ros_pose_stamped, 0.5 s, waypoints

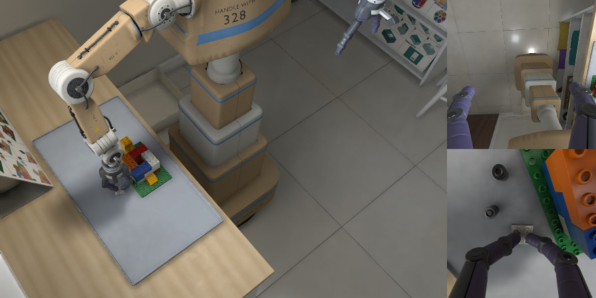R 118 -538 28, 0 0 -100, 43 90 0, 6, tips 0 -9 147, 0 13 147. L 383 142 538, 0 0 -100, 0 -100 0, 126, tips 0 75 146, 0 -74 147. Base. Camera 878 -799 1458, -39 38 -84, 62 78 6
right_pose: {position: {x: 0.1176, y: -0.5384, z: 0.0276}, orientation: {x: -0.220, y: -0.975, z: 0.000, w: 0.002}}
right_gripper: {position: 0.0058}
right_thumb: {thumb_x: 0.0000, thumb_y: -0.0092, thumb_z: 0.1466}
right_index: {index_x: 0.0000, index_y: 0.0133, index_z: 0.1475}
left_pose: {position: {x: 0.3833, y: 0.1424, z: 0.5377}, orientation: {x: -1.000, y: 0.000, z: 0.001, w: 0.001}}
left_gripper: {position: 0.1261}
left_thumb: {thumb_x: 0.0000, thumb_y: 0.0746, thumb_z: 0.1460}
left_index: {index_x: 0.0000, index_y: -0.0740, index_z: 0.1465}
base: {forward: 0.0000, left: 0.0000, turn_left: 0.000}

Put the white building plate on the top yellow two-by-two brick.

right_pose: {position: {x: 0.1177, y: -0.5379, z: 0.0497}, orientation: {x: -0.215, y: -0.977, z: -0.002, w: 0.002}}
right_gripper: {position: 0.0000}
right_thumb: {thumb_x: 0.0000, thumb_y: 0.0208, thumb_z: 0.1256}
right_index: {index_x: 0.0000, index_y: -0.0317, index_z: 0.1145}
left_pose: {position: {x: 0.3833, y: 0.1425, z: 0.5377}, orientation: {x: -1.000, y: 0.000, z: 0.000, w: 0.000}}
